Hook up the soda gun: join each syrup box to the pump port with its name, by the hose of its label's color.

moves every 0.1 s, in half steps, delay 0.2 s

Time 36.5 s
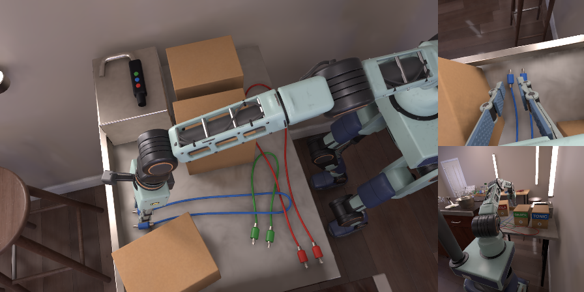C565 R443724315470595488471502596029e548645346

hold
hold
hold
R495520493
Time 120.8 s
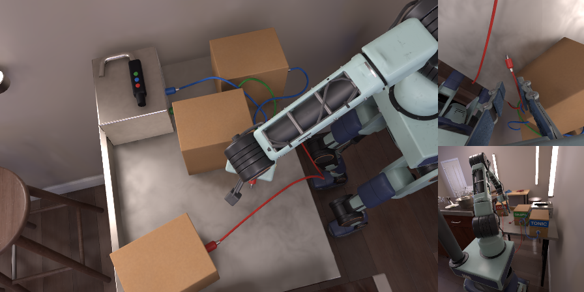C565 R513719338509594534403500525029e575611346

R499536498
hold
hold
hold
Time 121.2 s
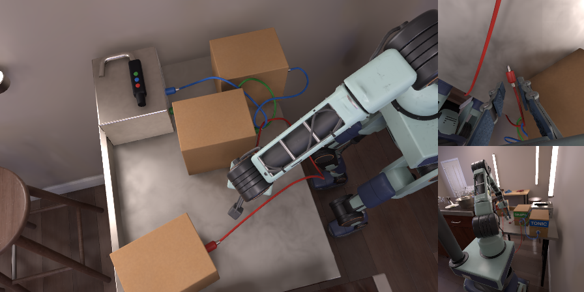C565 R512730338508593536402500522029e573615343

R500516504502500499500
R500530511504498499500
R501536513
R503534514
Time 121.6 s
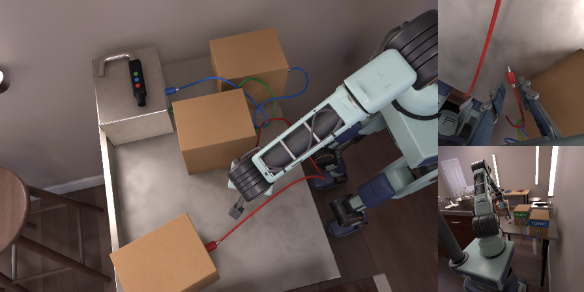C565 R513732338508593537402500521029e572616342

R502530512
R502526510
R502516506
R501504502
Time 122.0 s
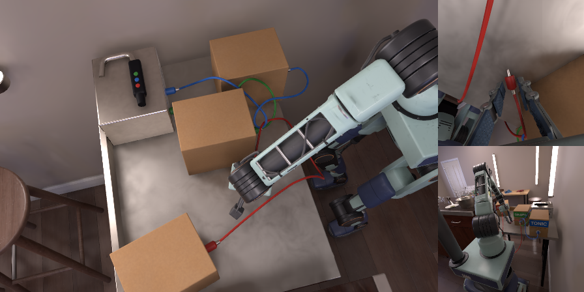C565 R513739341508592537402500521029e570618342

hold
R500500500500500500471
R500500500
hold
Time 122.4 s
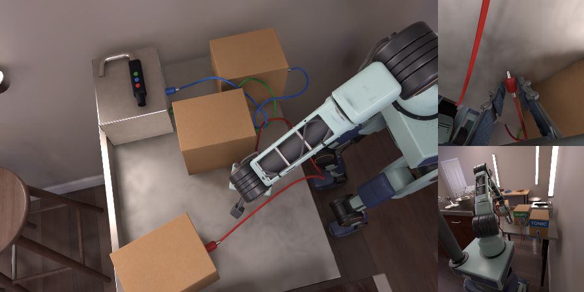C565 R513741342508592537402500521028e569619342

hold
hold
hold
hold
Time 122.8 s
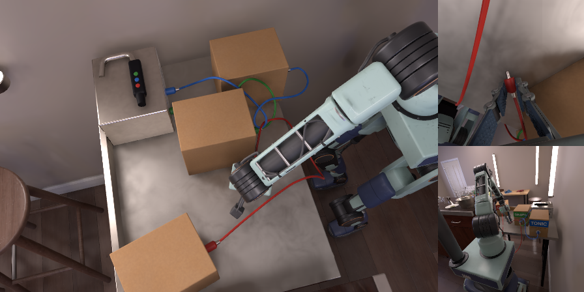C565 R513741342508592537402500521019e569619342

hold
R500472500
R502442499498502501500
R509418501494510502500
R515410501491520504500
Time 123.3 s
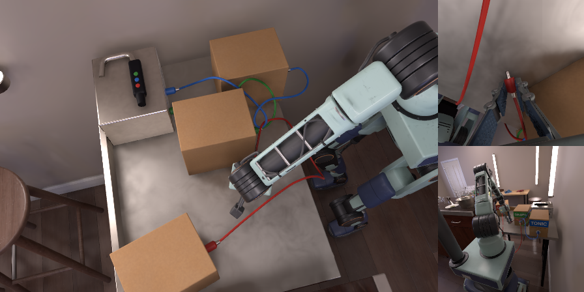C565 R513737341508593537402500521019e572615343

R521402499487526505500
R524398502485528506500
R521396511483532506500
R518400525483538506500
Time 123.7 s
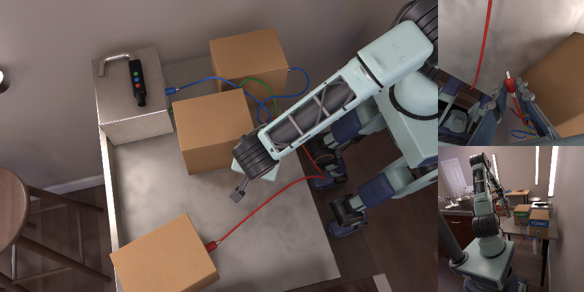C565 R517716341509596528407498536019e582603354

R508416550486544508500
R500436575488548509500
R490456593489550511500
R485474602491548510500
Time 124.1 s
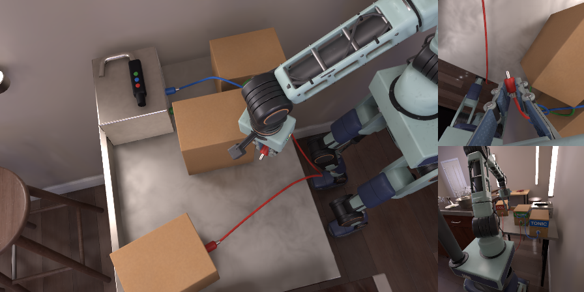C565 R520696349508599513422498562019e593594367

R482480605493546509500
R479482604495544510500
R472486602495544510500
R461490596495540510500
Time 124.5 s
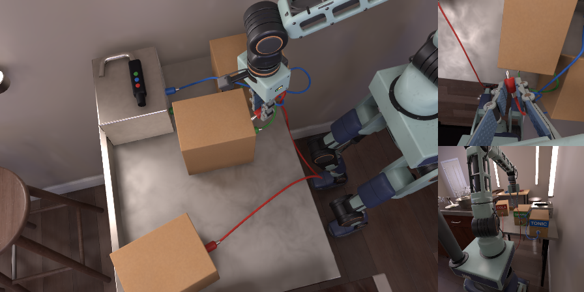C565 R516690372503600503450499586019e597591376

R440500578495532510500e461514500
R418508561495524510500
R403518537499512509500
R396524520499504509500
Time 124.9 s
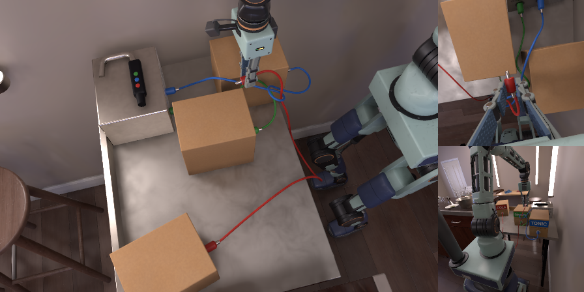C565 R508688389497600499473500596019e593592378

R395526510500500511500
R395530512500500511500
R408538522499498509500
R425544535498498507500
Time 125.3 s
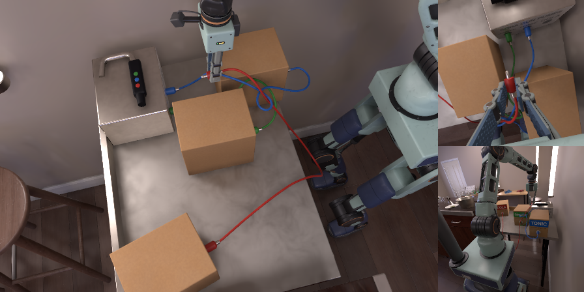C565 R486693395491600498479500598019e575601376

R448550550
R465556560500500504500
R474560561500500504500
R479560563
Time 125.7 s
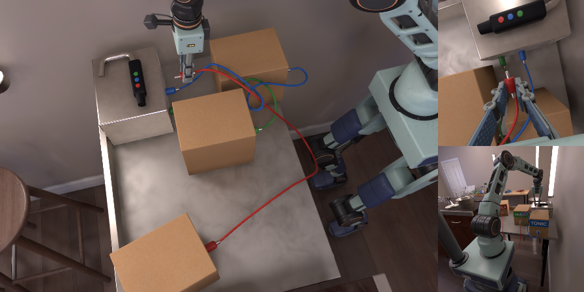C565 R469704405487599497479500598019e558614382

R479560563499498503500
R478560562
R480570559495500504500e467548538
R482572548493500503500
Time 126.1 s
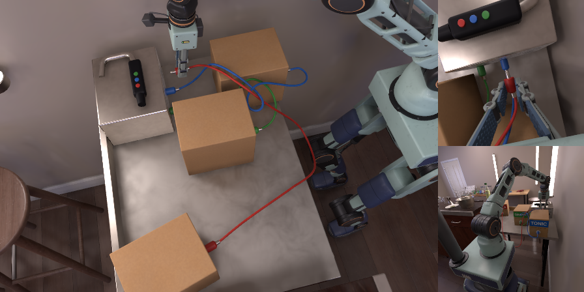C565 R464717419486599496479501598019e550623391

R487562533494500502500
R489546517496500501500
R493524505
hold
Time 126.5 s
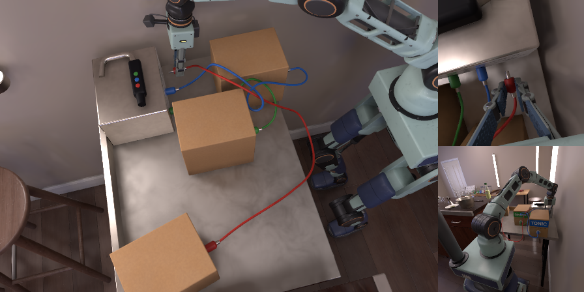C565 R461730428485599491479505598019e545632397

hold
R500500500
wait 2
R494498507
R490496512
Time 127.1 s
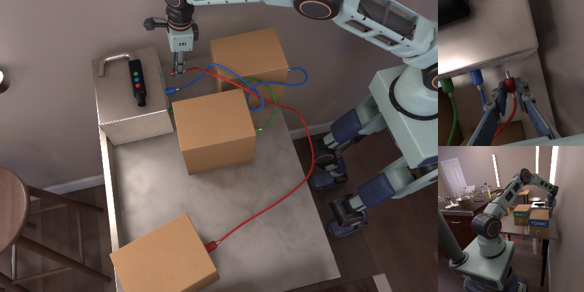C565 R460733428485598491479506598019e544634398

R486498509501498502500
R484500502
R481500496
R481502494500500500500
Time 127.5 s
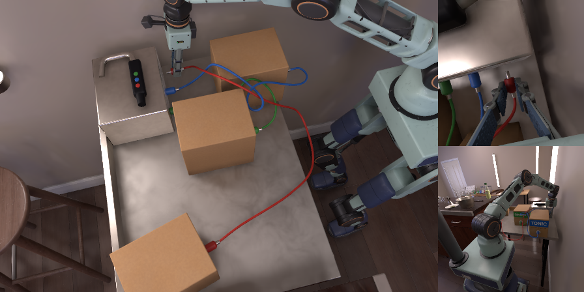C565 R458733430485598491478506597019e543636399

R479502495
R477500496
R469498490
R463496486
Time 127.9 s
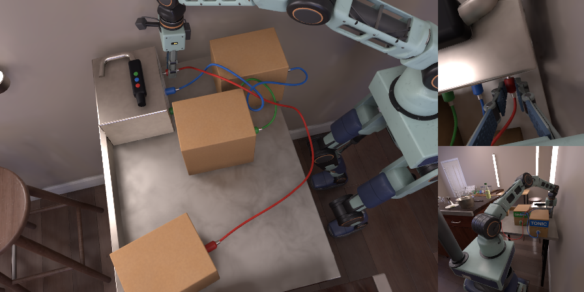C565 R454733429485599491478506597019e541642400

R467496487
hold
hold
R485498493
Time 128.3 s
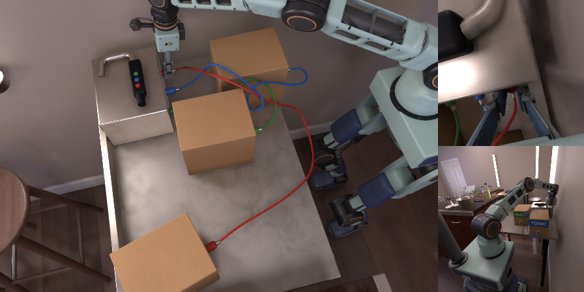C565 R451733428488599492478506597019e539646401

R492500497
R499502498
R504502499
R506502498
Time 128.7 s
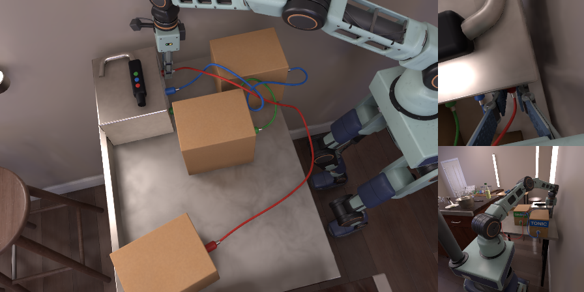C565 R451733428486599491478505597019e540643400

hold
hold
R504502499499498498510
hold
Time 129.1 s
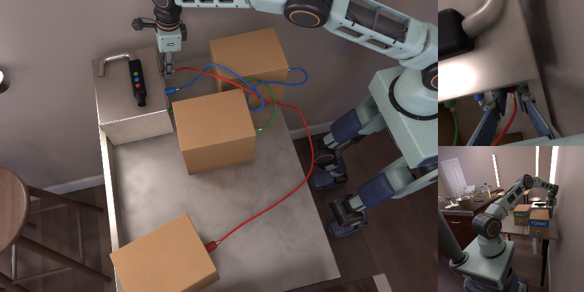C565 R452733428484598491478505598019e541642400

R502500499500500500500
hold
R502494499
R505472502
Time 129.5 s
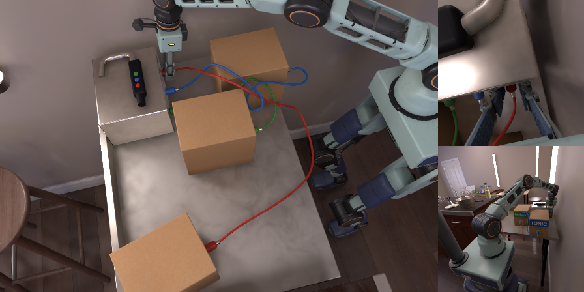C565 R452733428484598491478505597029e541642400

R508444505
R514420503502500499500
R519406499504500499500
R526398495504500499500
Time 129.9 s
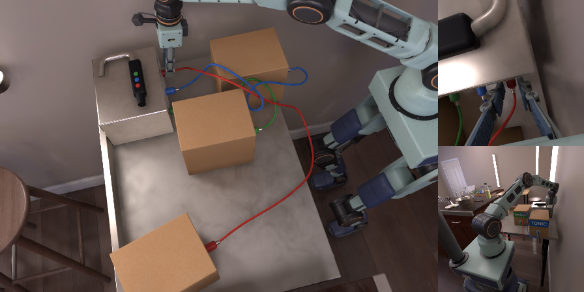C565 R453727429484598491478505597029e542638400

R532398494504500499540
R548408497505500496540
R566422499506500493540e546436470
R585446504503502492540e553436469
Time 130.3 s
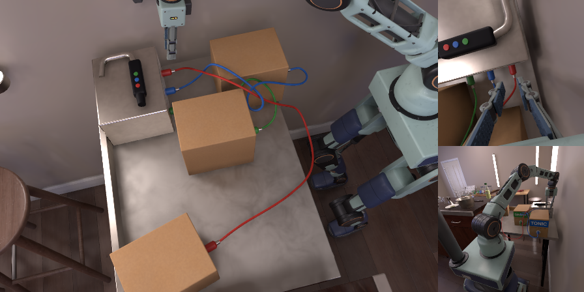C565 R460703428485599495478502598029e552622395

R596466506503500490540e562436477
R603484508503500490540e562442483
R608494508502500489540
R606498509502500489534
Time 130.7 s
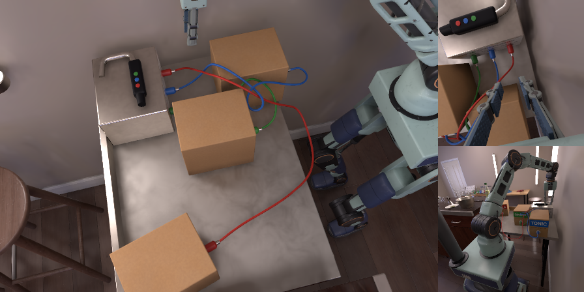C565 R479692429490599498479500598049e566607390

R606498509502500489500
R609500510502500489500
R606502509502500489500
R606504509502500489500
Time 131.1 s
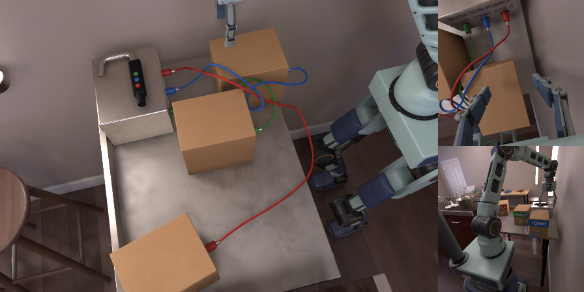C565 R500691430496600499479500598090e577599388

R606504509501500491500
R608508508501500491500
R605514505
R588538496499500503500
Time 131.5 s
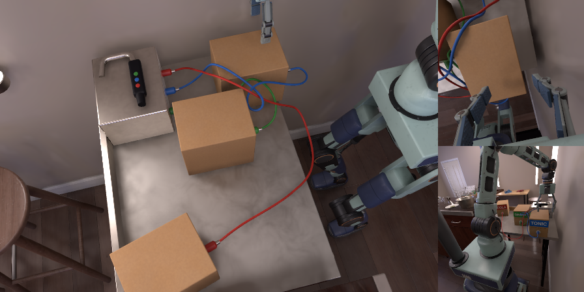C565 R527692433503600501479500598090e597591388

R570564486497500514500
R538582477494502524500
R514590469494502530500
R503578473495502526500
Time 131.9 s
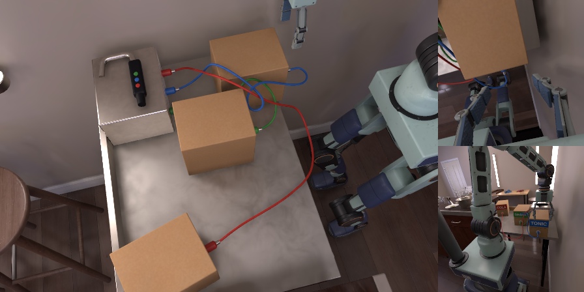C565 R544703431496600499479500598090e611588390

R502552482496502519500
R502528493498500511500
hold
R500500500
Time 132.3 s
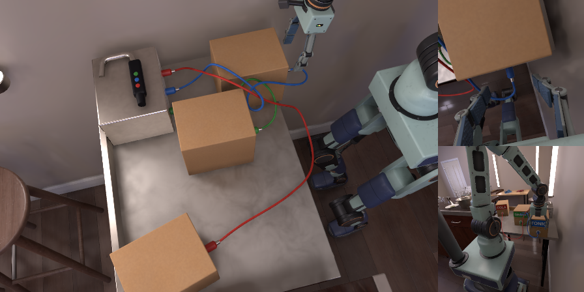C565 R546718426479598496481500598090e611588390

hold
R498504501
R494520500
R489536498
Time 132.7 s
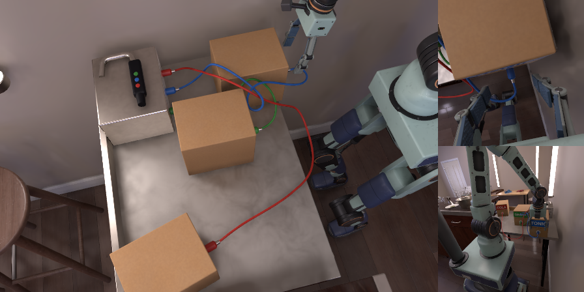C565 R546718426478597496480500598090e611588390

R486542497
R482538498500502500500
R478524498
R473510495500500500500
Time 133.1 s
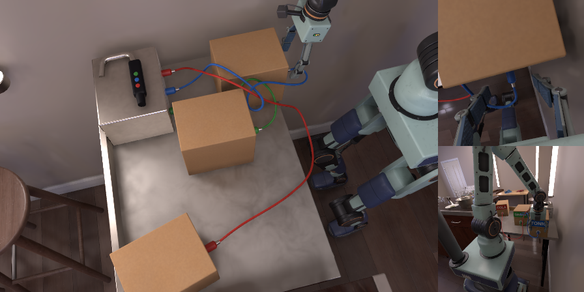C565 R543725425478597495480500598090e599590391

R466502494
R457500495
R443500496
R431498494
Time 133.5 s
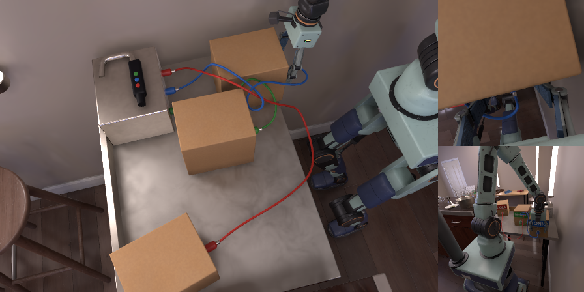C565 R539728425480598495480501598090e595591391

R429496493500500506500e470512490
R431496492
R436494494
R438494495
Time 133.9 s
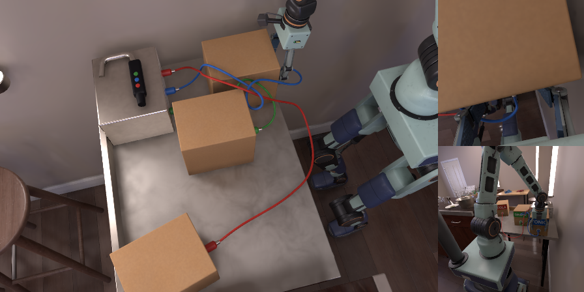C565 R531728424481598495479501598090e587594389

R434496495499500509500
R433494493
R435494492
R437492492
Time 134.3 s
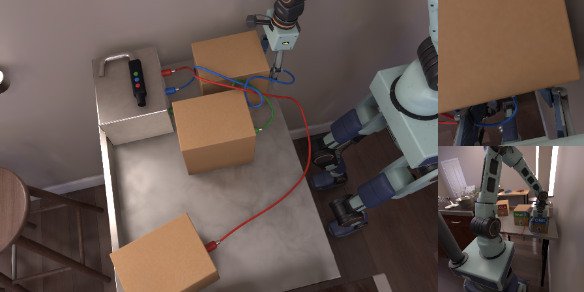C565 R524729424482598495479501598091e582597388

R448492492500500511500
hold
R466492494
hold
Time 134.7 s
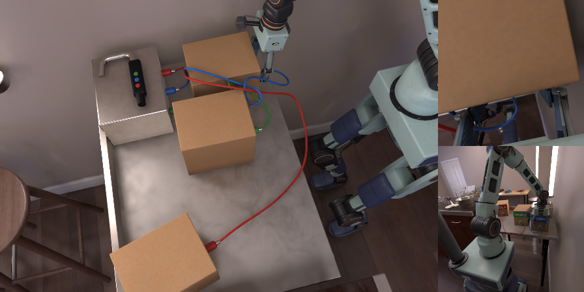C565 R520729424482598495479501598090e580598388

hold
hold
hold
R502482499
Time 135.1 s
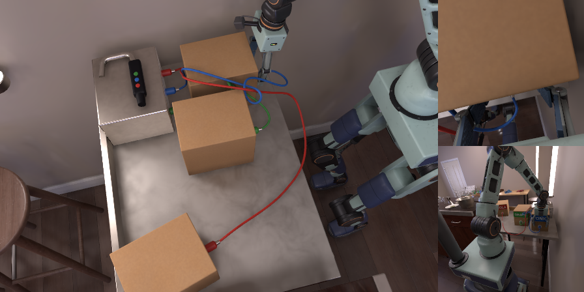C565 R518729424481598495478500598090e580598388

R527468505
R552444513500502500500
R558428519500502496500
R552418519502500493500
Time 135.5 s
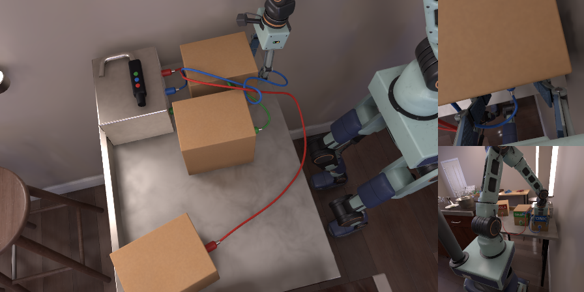C565 R520725424479598495478500598090e585595388

R546416519501500491500
R536430516501500491500
R526450512501500491500
R514474508
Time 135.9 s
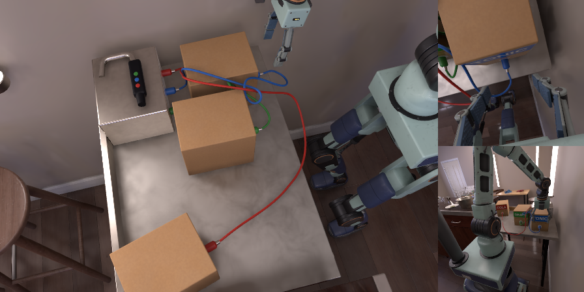C565 R532708428483598496479500598090e603589388

hold
hold
R500500500
hold
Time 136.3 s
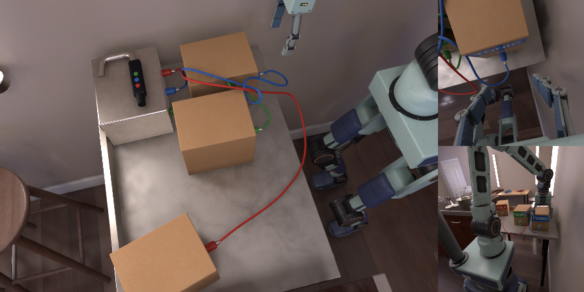C565 R535701429486599497479500598090e608588389

hold
hold
hold
hold
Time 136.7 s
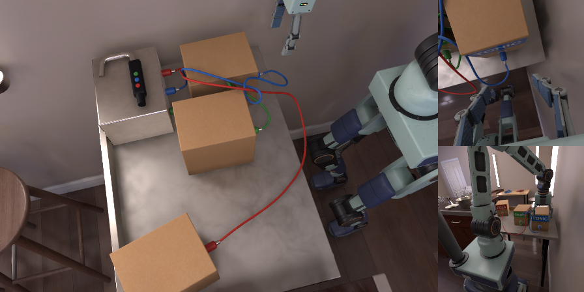C565 R535701429487599497479500598090e608588389

hold
hold
hold
hold
